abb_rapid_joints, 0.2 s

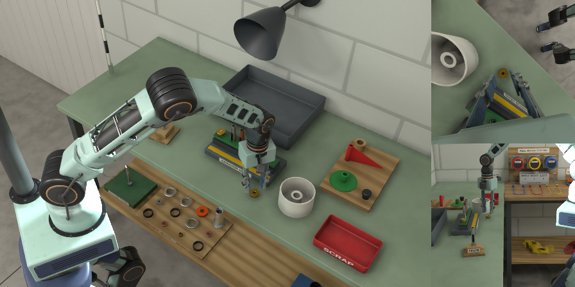R joints 21 45 26 96 -26 44 -68, 557 -24 855, 1 0 -100, -99 10 -1, 41. Torso joints 354. Base. Camera 45 -849 2025, 29 64 -71, 91 -42 -1
MoveAbsJ [21.2,44.9,25.5,96.4,-25.7,43.9,-67.7], vmax, fine, tool0;
g_MoveTo 40.5;
Set_torso [353.8];
Set_base [0.0,0.0,0.0];

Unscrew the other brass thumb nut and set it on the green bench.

MoveAbsJ [18.5,39.5,21.9,95.7,-18.6,47.8,-50.5], vmax, fine, tool0;
Set_base [0.0,-0.1,0.0];
